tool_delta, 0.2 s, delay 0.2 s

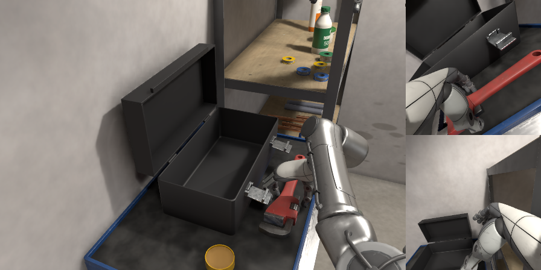R 335 201 922, -57 68 -46, -72 -15 68, 104, tips 9 -10 133, 25 112 135, 7 113 135, -11 113 131. L 200 644 656, 0 100 0, 90 0 -43, 66, tips 12 -7 134, 25 -82 136, 6 -97 135, -11 -96 131. Camera 1624, -3 55 83, 100 5 0

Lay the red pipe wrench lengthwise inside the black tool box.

R500500500500500500500 L500500500500500500482t501486500i500509499m500504500r500502500
